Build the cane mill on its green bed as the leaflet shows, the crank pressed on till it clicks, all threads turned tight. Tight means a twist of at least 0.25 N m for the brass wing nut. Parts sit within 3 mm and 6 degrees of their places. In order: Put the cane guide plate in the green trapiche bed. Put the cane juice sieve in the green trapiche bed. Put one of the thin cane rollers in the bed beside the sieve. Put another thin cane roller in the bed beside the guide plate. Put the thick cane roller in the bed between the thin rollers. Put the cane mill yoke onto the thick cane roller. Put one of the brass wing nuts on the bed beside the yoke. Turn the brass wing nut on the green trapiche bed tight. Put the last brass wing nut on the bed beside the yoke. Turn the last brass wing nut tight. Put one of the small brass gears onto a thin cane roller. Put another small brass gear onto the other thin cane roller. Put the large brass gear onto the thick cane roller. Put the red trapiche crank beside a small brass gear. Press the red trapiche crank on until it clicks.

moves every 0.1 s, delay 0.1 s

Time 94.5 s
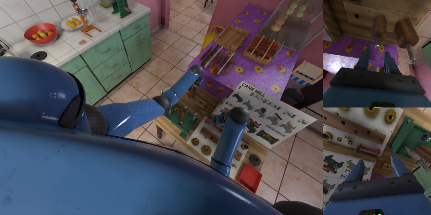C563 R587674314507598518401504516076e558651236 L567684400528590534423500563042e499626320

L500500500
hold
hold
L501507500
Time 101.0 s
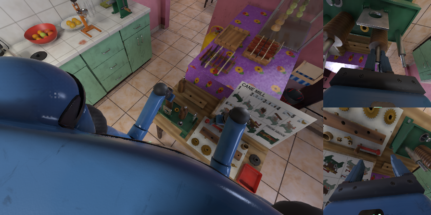C563 R587674314507598518401504516076e558651236 L516677362528589535423500563016e460652278

hold
hold
hold
hold
L500494500
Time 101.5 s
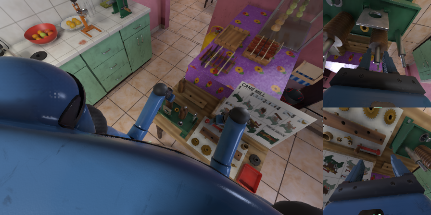C563 R587674314507598518401504516076e558651236 L516677362529589535423500563034e460652278

L500488499
L500482499
L501478502
L506476510
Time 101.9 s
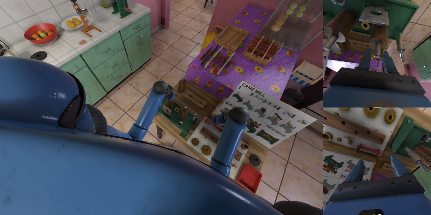C563 R587674314507598518401504516076e558651236 L516671362529589535423500563034e461652279

L511478519500500500503
L517486530
L522495539499500500504
L524502542
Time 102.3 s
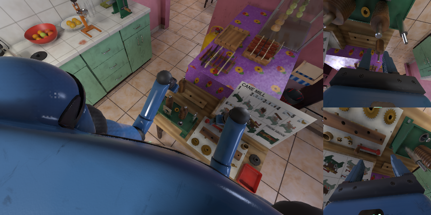C563 R587674314507598518401504516076e558651237 L522663373529589535423500563038e468650290

L524506541
L523508541
L523509541501500500504
L523511540
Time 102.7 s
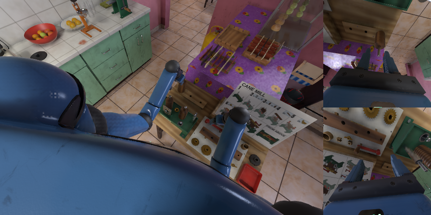C563 R587674314507598518401504516076e558651236 L533666391528590534423501563042e477643305

L523513540500500500500
L523515540
L522516538
L517517530
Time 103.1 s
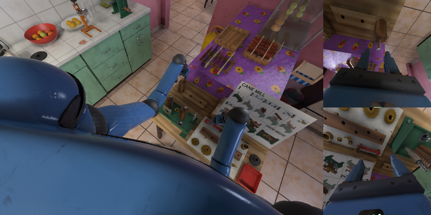C563 R587674314507598518401504516076e558651236 L544673411528590534423501563042e487630323

L512516521
L506510510
hold
hold
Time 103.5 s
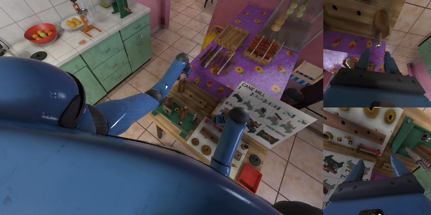C563 R587674314507598518401504516076e558651236 L547678417528590534423500563042e490624328

hold
L500507500
L500515500500500501500
L499522500
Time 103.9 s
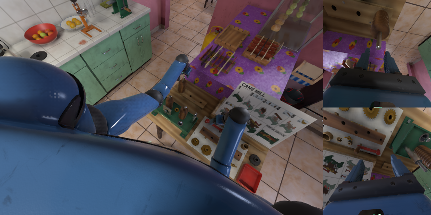C563 R587674314507598518401504516076e558651236 L547680417528590534423500563042e490624328

L500525500
L500520499
L500511499500500500460
L499506500500500500460
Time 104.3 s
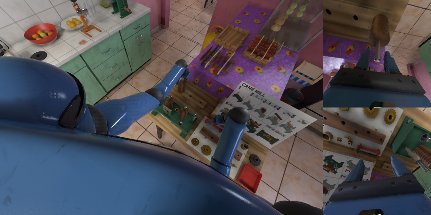C563 R587674314507598518401504516076e558651236 L547690417527590534423500563042e491623329

L500502500500500500460
hold
L500500500500500500470
hold
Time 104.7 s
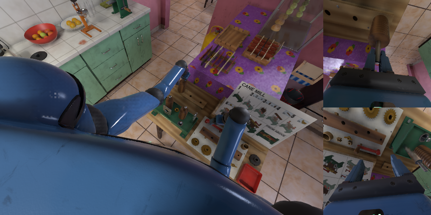C563 R587674314507598518401504516076e558651236 L547690417528590534423500563016e491622330

hold
L500494499
L500488499
L500479500
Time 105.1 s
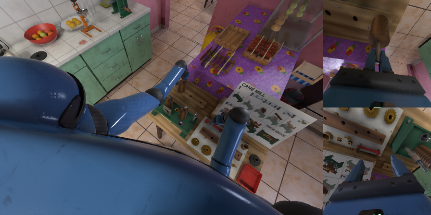C563 R587674314507598518401504516076e558651236 L547689416527590534423500563016e491623328

L500472499
L503471492
L506470483
L509471472
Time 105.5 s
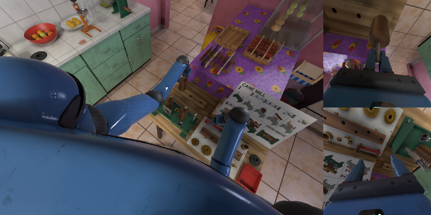C563 R587674314507598518401504516076e558651236 L548679414527590533423500563016e490625327

L510473464
L508476457
L504477454
L499479453
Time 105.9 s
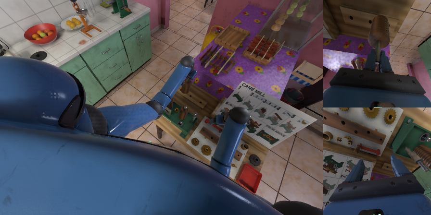C563 R587674314507598518401504516076e558651236 L551668395527590534423500563016e489635314

L494481453
L489483453
L484485454
L479487456
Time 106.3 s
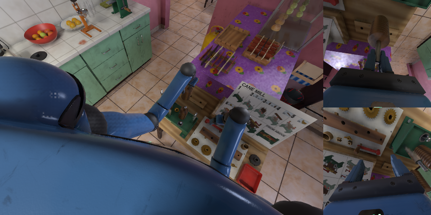C563 R587674314507598518401504516076e558651236 L548661378527590534423500563016e485641305

L474490458
L471496463
L471502469
L478508479
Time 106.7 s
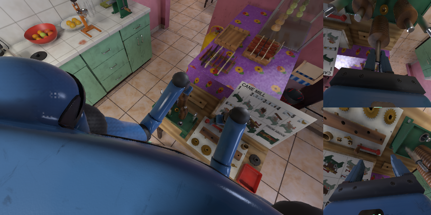C563 R587674314507598518401504516076e558651236 L537659361527590534423500563016e476648292

L487511489
L494507495
hold
hold
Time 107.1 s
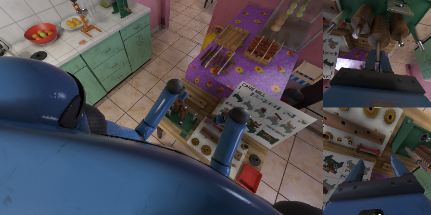C563 R587674314507598518401504516076e558651236 L532663356527590534423500563016e469650285

hold
hold
hold
hold
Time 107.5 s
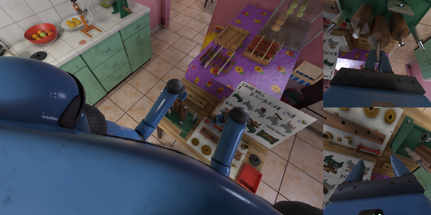C563 R587674314507598518401504516076e558651236 L532663356527590534423500563016e469650285

L499497499
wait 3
L500499499
L500501499499500500500
L500502499
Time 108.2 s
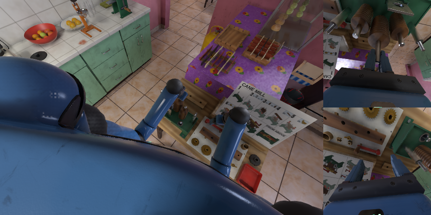C563 R587674314507598518401504516076e558651236 L532664356527590534423500563016e469650285

L499502499
L499503499
L499503499
L500502499
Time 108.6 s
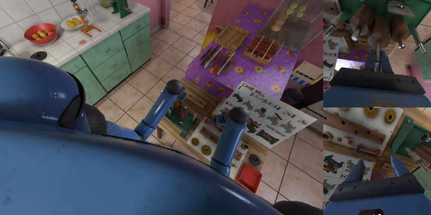C563 R587674314507598518401504516076e558651236 L531666356527590533423500563016e468650284

L500502498500500500500
L500502499
L500502499
L500502499
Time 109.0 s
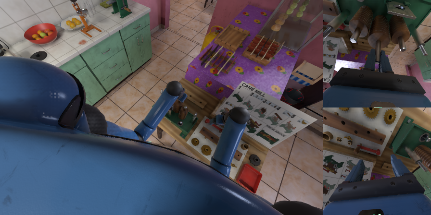C563 R587674314507598518401504516076e558651236 L532668356527590533423500563016e468650284

L499503499
L499503499
L500502498
L500500498
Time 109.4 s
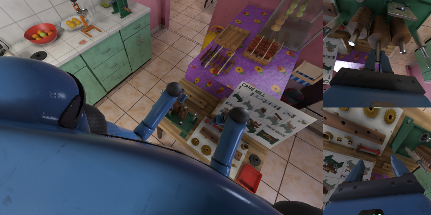C563 R587674314507598518401504516076e558651236 L532670356527590533423500563016e467651283

hold
hold
L500500499500500500518
L500499499
hold
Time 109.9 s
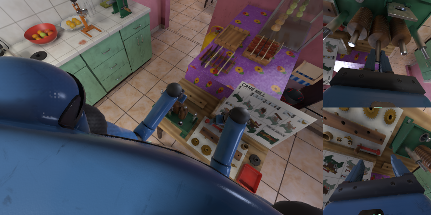C563 R587674314507598518401504516076e558651236 L532670356527590534423500563016e467651283

hold
hold
hold
hold
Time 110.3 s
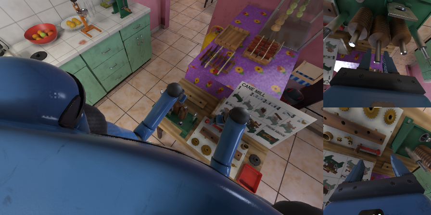C563 R587674314507598518401504516076e558652236 L532670356527590534423500563034e467651283

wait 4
L500500501
hold
hold
hold
R500497500 L500497500
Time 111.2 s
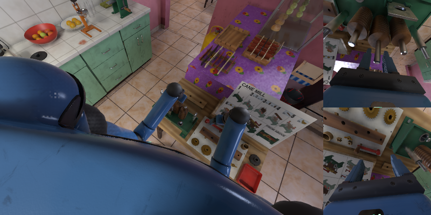C563 R587674314507598518401504516076e558651236 L532670356527590533423500563034e467651283

R500491500e500491500 L500490500e500491501
R500483500e500482500 L500483500e500482500
R500481500e500479499 L500481499e500479500
R500484499e500483499 L499485499e500483500
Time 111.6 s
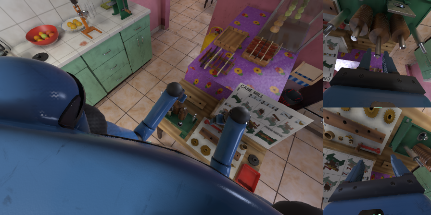C563 R587674314507598518401504516076e558653236 L532670357527590533423500563034e467652283

R500491499e500490500 L500491500e500490500
L500497500
hold
hold
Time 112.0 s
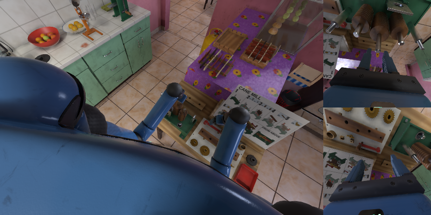C563 R587675314507598518401504516076e558652236 L532670356527590533423500563034e467651283

hold
R505495496501494499500 L496486500
R512494491501488498500 L489474501
R517507487499485499500 L475475504
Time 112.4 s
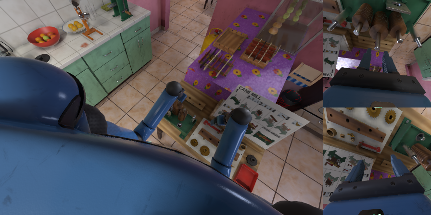C563 R589673313506598519401505510076e558652236 L530666357527590534423500563034e467651283

R519522485497484500500 L462481506
R518530485497483500500 L454491507
R517533486498482500500 L451500508499500500503
R515534487498482500500 L450506509
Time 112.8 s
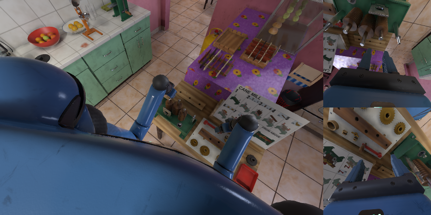C563 R597684307502599517401504484076e558652232 L513660359527590533423500563034e464651283

R515534487498483499500 L451509508500500501504
R515534488498482499500 L452512507
R514535489498482500500 L452514508
R512536490498483500500 L453515508
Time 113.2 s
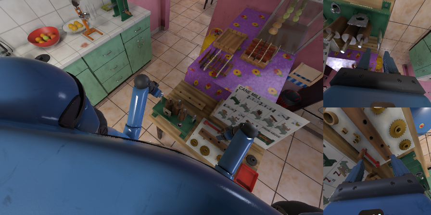C563 R604701301497599513411503454076e557652231 L489665363528590533423500564038e458652277

R511537490498483500500 L454516508
R509537492499482500500 L453518507500499500503
R507536494499482500500 L453518507
R505534495498484500500 L454519507
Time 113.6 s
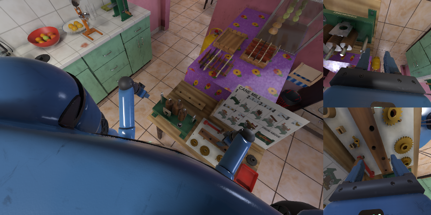C563 R608718297493599509427501432076e560652233 L468673366528590533423501563041e457652274

R503530497498487500500 L457520508
R501517499499492499500 L465520507
L475519504
L486511502
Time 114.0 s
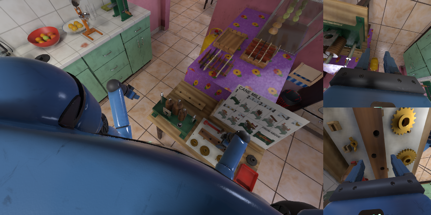C563 R609726296492599506436500423076e561651234 L453682369528590533423501563041e456652276

hold
hold
hold
hold
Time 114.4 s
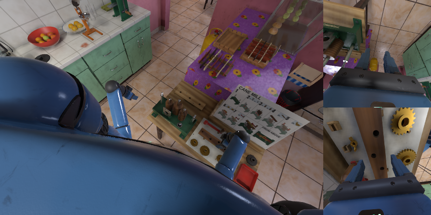C563 R609726296492599506436500423076e561652235 L452682369527590533422500563041e456652276

hold
R501507499
R501514499
R501519499
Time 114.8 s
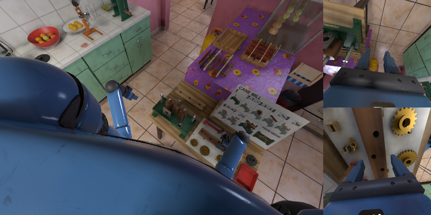C563 R609729296492599506436500423076e562651235 L452682369527590533422500563041e456652276

R501521500
R500517500
R500510500500500500468
R500505500
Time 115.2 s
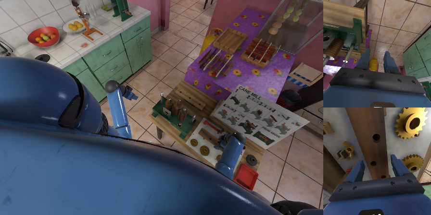C563 R609737296492599506436500423076e563651237 L452682369527590533422500563041e456652276

R500502500
hold
R500500500
hold
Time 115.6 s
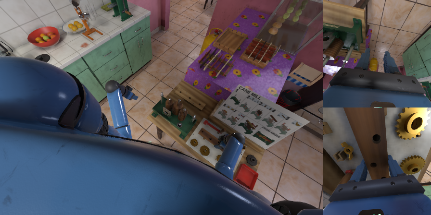C563 R609737296492599506436500423058e564651237 L452682369527590533422500563041e456652276

hold
R500495500
R500488500
R499475503
R498462507
R496456515 L499500499
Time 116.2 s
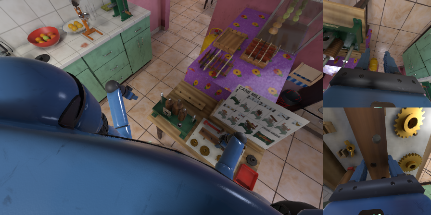C563 R609730297492599506436500423058e562651235 L451682369527590533422500563041e455652276

R493455522
R491456527
R489459531
R485462533
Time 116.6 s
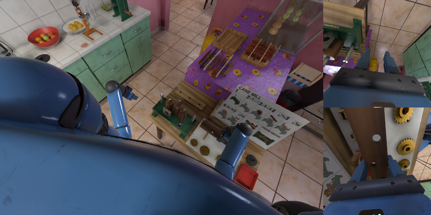C563 R607713305493600506436500423058e563651238 L452682369527590533422500563041e456652276

R482463533 L500500500
R480465533
R478466533
R475467532
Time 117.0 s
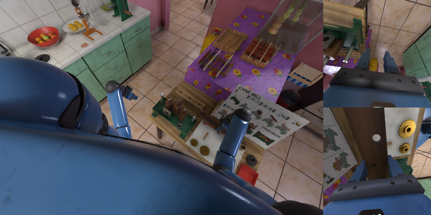C563 R598695322492600506436500423058e566649249 L452682369527590533422500563041e456652276

R473469532
R470470531501499500500
R468471529502499500500
R465472527504500500500
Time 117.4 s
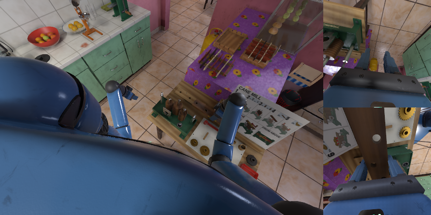C563 R587683334493600506436500423058e566646257 L452682369527590533422500563041e456652276

R463473526505500500500
R461475523505500500500
R459476521505499500500
R457478519504499501500
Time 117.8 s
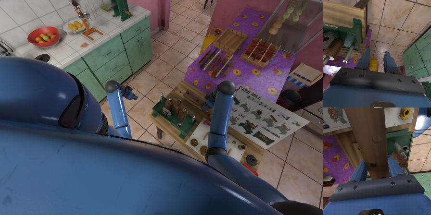C563 R568671347493599513436506423058e560643267 L452682369527590533422500563041e456652276

R455480516504500501500
R452484512503500501500
R450487508501499502500
R450493504
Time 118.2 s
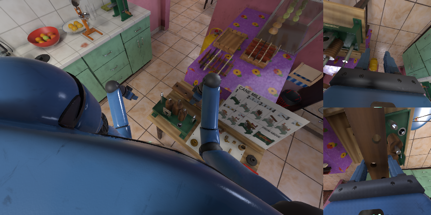C563 R550664353493598518437509423058e555641270 L452682369527590533422500563041e456652276

R453500501498500501500
R465511497493500500500
R479518496490500500500
R492513497493500500500
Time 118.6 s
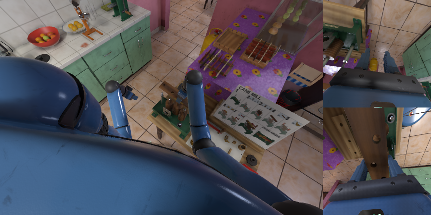C563 R531665354492599513437505423058e548639274 L452682369527590533422500563041e456652276

R499503498
hold
hold
hold
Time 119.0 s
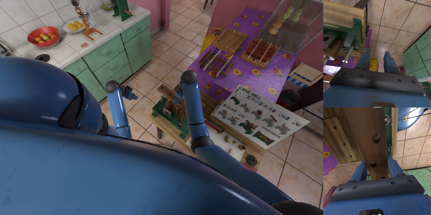C563 R528668353492599507437500422058e546638275 L452682369527590533422500563041e456652275

R499500500499500500500
R499502500
R500504500
R501504499
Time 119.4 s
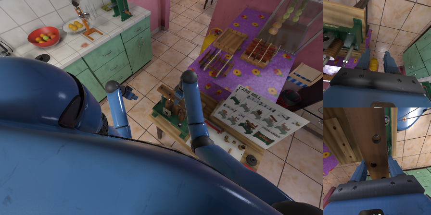C563 R528669353492599506437499422058e547638276 L452682369527590533422500563041e456652276

R501504499
R500504500
R499504500
R500504499
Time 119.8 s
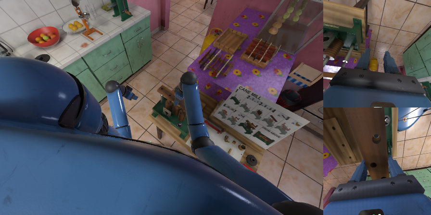C563 R528672353492599506437499423058e547638275 L452682369527590533422500563041e456652276

R500504499
R500504500
R500504500
R500504499
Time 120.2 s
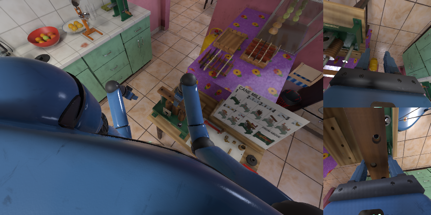C563 R529674353492599506437499423058e547639274 L452682369527590533422500563041e456652276

R500504499
R500504500
R500504500
R500504499
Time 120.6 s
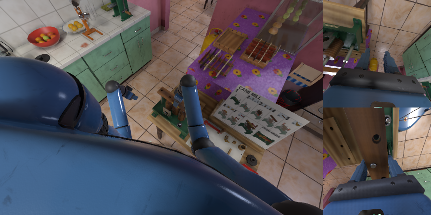C563 R529676353492599506437499422058e547639273 L452682369527590533422500563041e456652276

R500504499
R500504500
R500504500
R500504500
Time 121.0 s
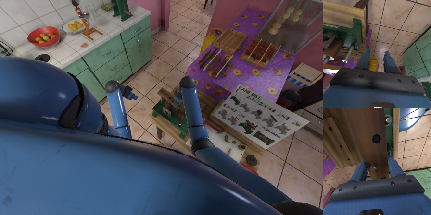C563 R529679353492599506437499422058e547640273 L452682369527590533422500563041e456652276

R500504499
R500504499
R500504500
R499504500
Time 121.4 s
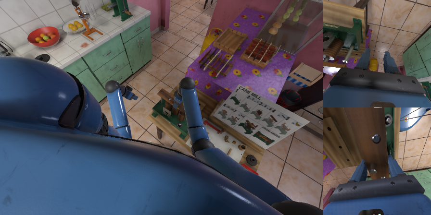C563 R529681353492599506437499423058e547640272 L452682369527590533422500563041e456652276

R499503500
R500504499
R500504499
R500504500
